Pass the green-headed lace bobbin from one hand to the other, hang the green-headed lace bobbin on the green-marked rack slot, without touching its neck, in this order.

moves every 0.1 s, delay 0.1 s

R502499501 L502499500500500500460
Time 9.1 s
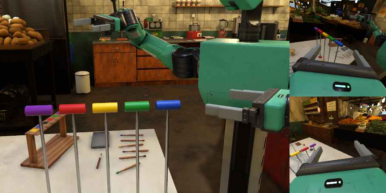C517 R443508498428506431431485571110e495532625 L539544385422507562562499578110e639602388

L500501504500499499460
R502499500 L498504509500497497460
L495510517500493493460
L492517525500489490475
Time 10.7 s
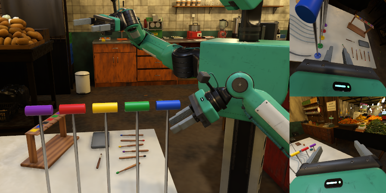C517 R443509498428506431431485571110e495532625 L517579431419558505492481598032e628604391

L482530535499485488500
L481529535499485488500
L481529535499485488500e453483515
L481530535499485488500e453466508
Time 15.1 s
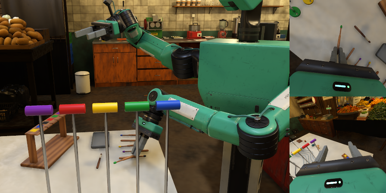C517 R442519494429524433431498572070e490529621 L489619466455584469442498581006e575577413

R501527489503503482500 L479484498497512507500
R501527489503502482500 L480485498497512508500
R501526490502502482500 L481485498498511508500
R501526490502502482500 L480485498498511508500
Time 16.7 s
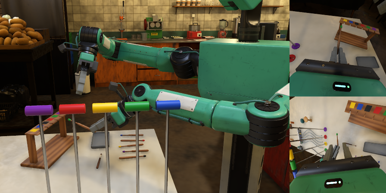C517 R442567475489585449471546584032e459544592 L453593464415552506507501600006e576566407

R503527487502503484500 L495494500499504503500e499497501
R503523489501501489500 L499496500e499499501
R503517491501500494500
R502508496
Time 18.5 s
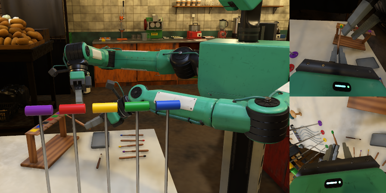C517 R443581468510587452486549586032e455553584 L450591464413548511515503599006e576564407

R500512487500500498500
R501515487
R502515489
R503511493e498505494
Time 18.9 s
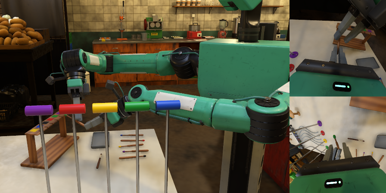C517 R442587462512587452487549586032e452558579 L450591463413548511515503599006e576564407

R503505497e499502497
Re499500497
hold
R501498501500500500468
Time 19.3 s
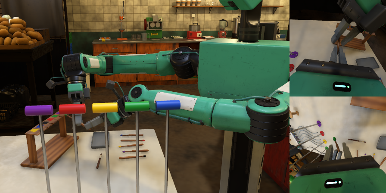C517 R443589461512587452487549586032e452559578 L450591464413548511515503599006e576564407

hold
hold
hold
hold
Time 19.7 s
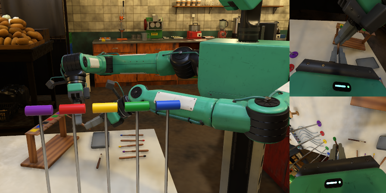C517 R443589461512587452487549586007e452559578 L450591463413548511515503599006e576564407

hold
L501499500500500500525
hold
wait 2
L506496500
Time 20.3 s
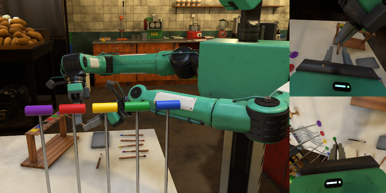C517 R443589461512587452487549586007e452559578 L450591463413548511515503599031e576563407

L512493500
R501500501501500501500 L522489497499500499500
R499502505502501504500 L534485494499500496500
R497505511503504508500 L541486489499500491500
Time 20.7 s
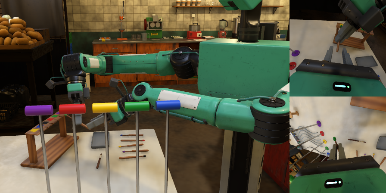C517 R443590461511588453487548587007e452559578 L455589463413549511515504599031e579562403

R494509517505507512500 L544490485499500486500e519467480
R492511521507508514500 L544493483498500483500
R490512523508508515500 L544495482498500481500
R490511523508508515500 L543495483498500481500
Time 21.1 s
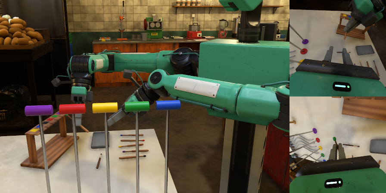C517 R440594468493591459487540591007e454556582 L473585456424564509515503599031e589550394

R491512523508508515500 L542495484498500482500
R491511523508508516500 L536496486498500484500
R492511523507508516500 L526497490499500488500
R491511523507508515500 L515498495500501493500e504492498
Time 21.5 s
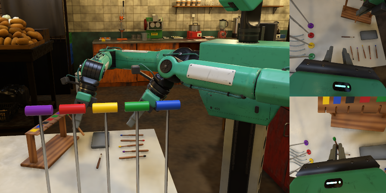C517 R435599478467591473491526596007e456552586 L490583449442581507515503599031e596541389

R491510524508508516500
R492510524508509516500
R492510523508509516500
R492509523508508515500 L502499500
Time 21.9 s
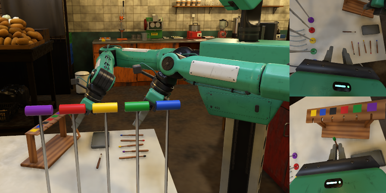C517 R430605488444582488499514599007e456550587 L493583448447585507516502599031e597538389

R492509524508508515500
R490509524507508515500
R486509524507508515500
R482505520506507512500
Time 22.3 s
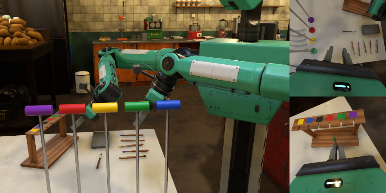C517 R426609498427568505510504599007e456553586 L493583447448585507516502599031e598538389

R481502512
R486500506501501502500
hold
hold
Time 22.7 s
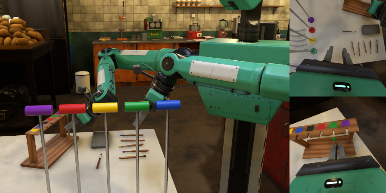C517 R418611504420559513516500599007e456553587 L493583447448585507516502599031e598538389

hold
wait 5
R498496500
R495494499
R493495499
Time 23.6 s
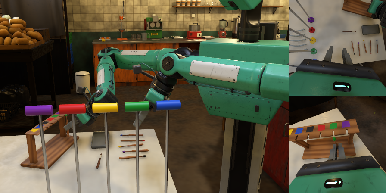C517 R417611504420559513516500599007e456553587 L493583447448585507516502599031e598538389

R493497500
R494498502
R494499502
R494500502
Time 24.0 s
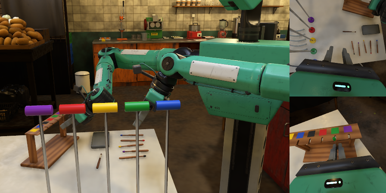C517 R414610504420559513516500599007e456552587 L493583447448585507516502599031e598538389

R495501502
R498503501
R501504500
hold
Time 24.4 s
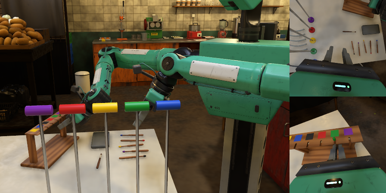C517 R411611505420559513516500599007e456552587 L493583447448585507516502599031e598538389

R501499501
hold
hold
R501499500500500500516
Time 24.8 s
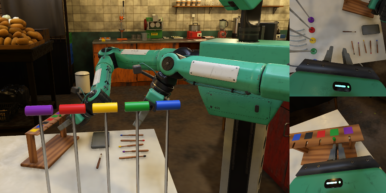C517 R411612505420559513516500599007e456552587 L493583447448585507516502599031e598538389

hold
hold
hold
R503498500
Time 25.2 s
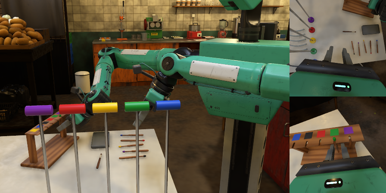C517 R411612505420559513516500599023e456552587 L493583447448585507516502599031e598538389

R508497499
R514496498
R521495497500500499500
R526492496499500497500
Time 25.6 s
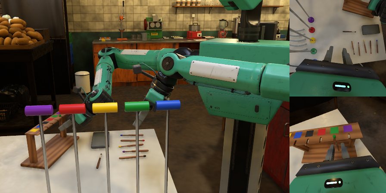C517 R414611504420559513516500599023e456553587 L493583447448585507516502599031e598538389

R527488496499500492500
R526485497498500487500
R525484497497500485500
R523485497498500485500
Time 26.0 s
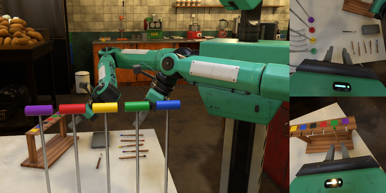C517 R425607502428568512516500599023e456551587 L493583447448585507516502599031e598538389

R517488497498501489500
R511493498499501493500
R505496500
R502498500500500499500
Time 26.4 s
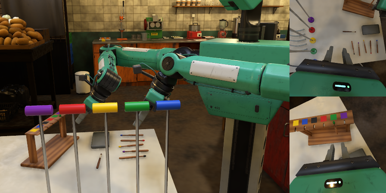C517 R432602501440579510516500599023e457549588 L493583447448585507516502599031e598538389

hold
hold
hold
hold
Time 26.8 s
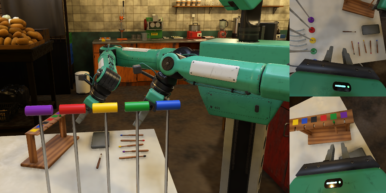C517 R433602501441580510516500599023e457549588 L493583447448585507516502599031e598538389

hold
hold
hold
hold
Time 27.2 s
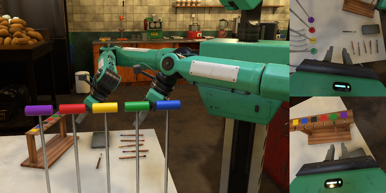C517 R433602501441580510516500599023e457549588 L493583447448585507516502599031e598538389

done
